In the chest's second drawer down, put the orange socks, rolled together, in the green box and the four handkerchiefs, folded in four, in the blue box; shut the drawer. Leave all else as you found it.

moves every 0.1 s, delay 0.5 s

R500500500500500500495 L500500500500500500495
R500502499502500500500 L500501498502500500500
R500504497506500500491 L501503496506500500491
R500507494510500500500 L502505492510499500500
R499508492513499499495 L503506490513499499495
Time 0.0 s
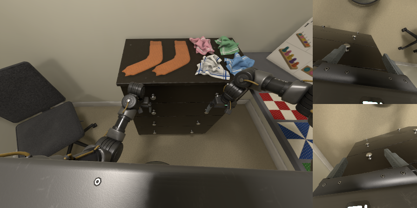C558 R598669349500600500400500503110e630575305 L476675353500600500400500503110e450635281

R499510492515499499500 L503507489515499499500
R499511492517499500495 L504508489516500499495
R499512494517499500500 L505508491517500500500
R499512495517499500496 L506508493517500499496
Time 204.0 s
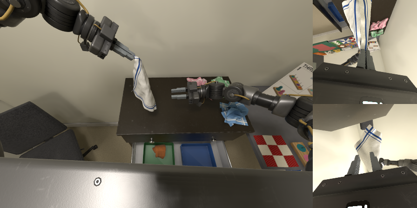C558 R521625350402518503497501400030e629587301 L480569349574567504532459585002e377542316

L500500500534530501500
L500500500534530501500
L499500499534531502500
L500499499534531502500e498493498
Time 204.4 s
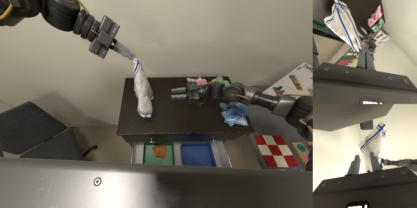C558 R521625350402518503497501400030e629587301 L480569349574567504559432543002e377541316

L500500500533530501500
L500500500532529501500
L500500500531527501500
L500499500530527501500
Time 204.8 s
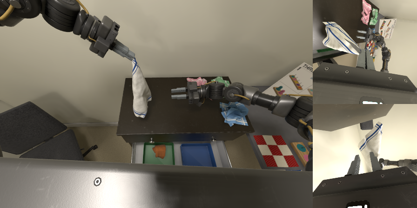C558 R521625350402518503497501400030e629587301 L480569349574567504566427482002e377540315

L500500500528525501500
L500500500526524501500
L500500499524521501500
L500500500522519501500
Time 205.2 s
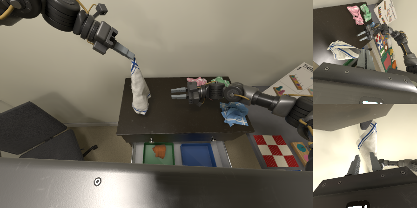C558 R521625350402518503497501400030e629587301 L480569349574567504547453425002e376538315

L500500500518516501500
L500499500513512501500
L500499500507507501500
hold
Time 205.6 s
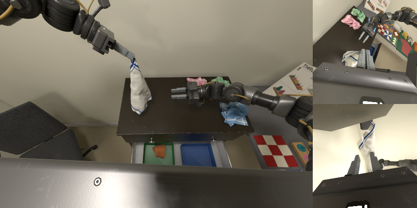C558 R521625350402518503497501400030e629587301 L480569349574567504520484403002e376537314

hold
hold
L500500499
hold
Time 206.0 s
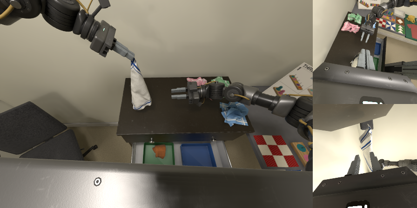C558 R521625350402518503497501400030e629587301 L480569349574567504506499400002e376536314

hold
hold
hold
hold
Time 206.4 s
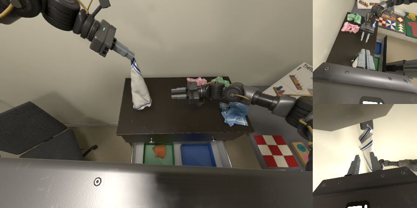C558 R521625350402518503497501400030e629587301 L480569349574567504506499400002e376536314

hold
hold
hold
hold
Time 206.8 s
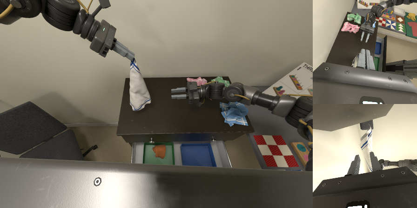C558 R521625350402518503497501400030e629587301 L480569349574567504506499400002e376536314

hold
hold
hold
hold
